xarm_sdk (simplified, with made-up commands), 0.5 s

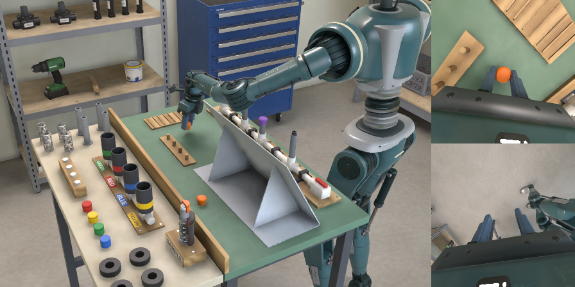R 269 -380 151, -1 0 -100, -96 27 1, 50. L 568 372 42, 21 6 -98, 26 -97 -1, 31. Base. Camera -743 1464 997, 62 -59 -52, -69 -73 1
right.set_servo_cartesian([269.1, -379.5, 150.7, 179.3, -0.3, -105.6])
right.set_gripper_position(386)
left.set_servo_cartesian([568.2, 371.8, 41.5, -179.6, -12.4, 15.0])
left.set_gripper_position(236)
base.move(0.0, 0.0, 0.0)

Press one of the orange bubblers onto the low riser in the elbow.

right.set_servo_cartesian([269.3, -379.7, 150.8, 179.3, -0.3, -105.6])
left.set_servo_cartesian([576.0, 258.2, 119.8, -180.1, -12.1, -0.6])
left.set_gripper_position(0)
base.move(-0.3, -0.1, 0.0)
